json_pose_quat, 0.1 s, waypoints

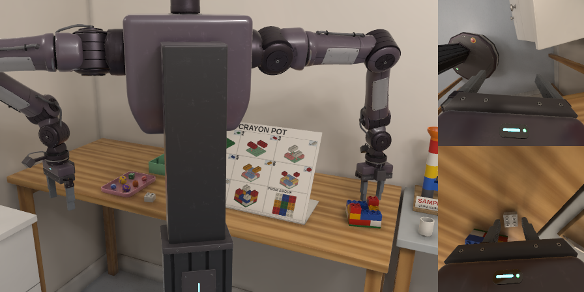R 220 -643 37, 0 0 -100, 4 -100 0, 46. L 232 366 95, 0 0 -100, 82 57 0, 110. Base. Camera -1033 104 663, 94 -16 -31, -17 -99 1
{"right": {"position": [0.220, -0.643, 0.037], "rotation": [0.000, -1.000, -0.020, 0.001], "gripper": 0.046}, "left": {"position": [0.232, 0.366, 0.095], "rotation": [0.003, -0.464, -0.886, -0.001], "gripper": 0.110}, "base": [0.000, 0.000, 0.000]}

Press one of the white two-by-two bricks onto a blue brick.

{"right": {"position": [0.221, -0.643, 0.027], "rotation": [-0.001, -1.000, -0.015, -0.002]}, "left": {"rotation": [0.002, -0.466, -0.885, 0.000]}, "base": [0.000, -0.001, 0.000]}
